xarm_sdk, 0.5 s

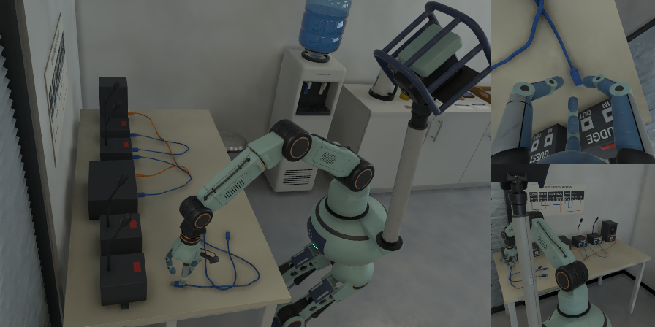R 597 152 794, 10 -1 -99, 93 35 9, 36, tips 0 -26 146, 23 13 147, -22 13 146. Base. Camera 833 1036 1821, -34 -77 -54, -94 31 14
arm.set_servo_cartesian([596.6, 152.3, 794.1, 174.6, 2.5, 110.4])
arm.set_gripper_position(214)
arm.move_thumb(0.0, -25.6, 146.4)
arm.move_index(22.6, 13.0, 146.6)
arm.move_middle(-22.4, 13.1, 146.2)
base.move(0.0, 0.0, 0.0)

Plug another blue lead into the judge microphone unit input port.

arm.set_servo_cartesian([549.0, 80.6, 837.5, 174.1, 2.4, 88.1])
arm.set_gripper_position(213)
arm.move_thumb(0.0, -25.9, 146.4)
arm.move_index(22.8, 13.6, 146.6)
arm.move_middle(-22.4, 13.2, 146.2)
